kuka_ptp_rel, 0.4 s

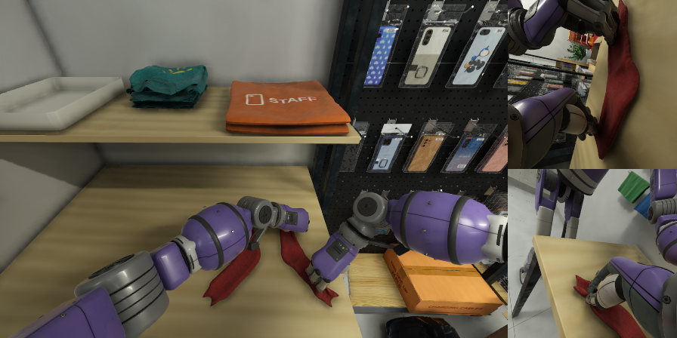R joints 91 46 -99 80 121 -63 -107, 437 -172 815, 7 6 -100, -56 83 1, 0, tips 16 45 124, 21 59 124, 3 47 125, -13 48 122. L joints 73 2 -65 52 68 -32 -82, 618 -121 818, 64 -10 -76, 15 99 0, 0, tips 14 -47 125, 22 -50 125, 5 -48 126, -12 -47 122. Torso joints 461. Base. Head 0 36. Camera 159 0 1364, 81 0 -59, 0 -100 0

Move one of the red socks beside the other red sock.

R: PTP_REL {A1 0.19, A2 0.31, A3 0.08, A4 0.65, A5 0.01, A6 0.26, A7 0.70}
R: SET_thumb({thumb_x 0.3, thumb_y 1.5, thumb_z -0.8})
R: SET_index({index_x -0.5, index_y -1.0, index_z -0.3})
L: PTP_REL {A1 0.11, A2 0.33, A3 -0.03, A4 0.74, A5 -0.42, A6 -0.29, A7 0.74}
